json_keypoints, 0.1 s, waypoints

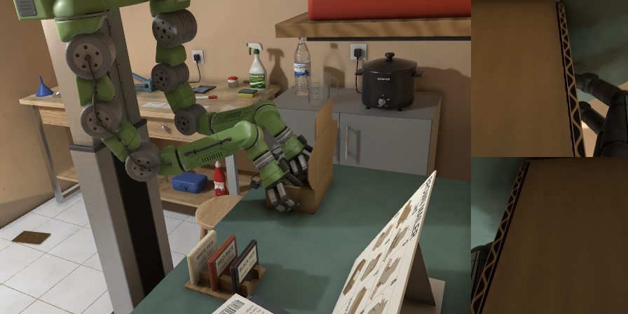R 549 -25 14, 62 -14 -77, 8 99 -12, 5, tips 18 -11 129, 18 10 127, -18 10 129, -18 -11 129. L 543 187 19, 61 6 -79, -4 100 5, 21, tips 19 19 130, 18 -18 130, -18 -19 130, -18 19 130. Base. Camera 910 -1050 672, -43 81 -41, 90 43 -9
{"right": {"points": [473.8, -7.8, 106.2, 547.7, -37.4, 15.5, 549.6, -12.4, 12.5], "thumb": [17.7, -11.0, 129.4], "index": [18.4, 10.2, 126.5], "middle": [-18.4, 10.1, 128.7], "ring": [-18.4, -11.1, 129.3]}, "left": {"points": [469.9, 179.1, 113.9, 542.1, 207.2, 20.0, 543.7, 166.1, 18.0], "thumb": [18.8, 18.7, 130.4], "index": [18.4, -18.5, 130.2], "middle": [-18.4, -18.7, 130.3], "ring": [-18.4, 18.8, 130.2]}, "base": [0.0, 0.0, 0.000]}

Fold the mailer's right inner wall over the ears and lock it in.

{"right": {"points": [476.0, -7.0, 102.7, 551.4, -33.6, 12.7, 552.9, -13.8, 10.3], "thumb": [18.0, 0.8, 121.3], "index": [18.4, -1.7, 119.2], "middle": [-18.4, -7.6, 117.1], "ring": [-18.4, 8.1, 116.1]}, "left": {"points": [472.5, 180.3, 111.5, 543.7, 208.2, 16.7, 545.6, 166.8, 15.0], "thumb": [18.8, 18.1, 129.5], "middle": [-18.4, -18.2, 130.3], "ring": [-18.4, 19.1, 130.0]}, "base": [0.0, 0.1, 0.000]}
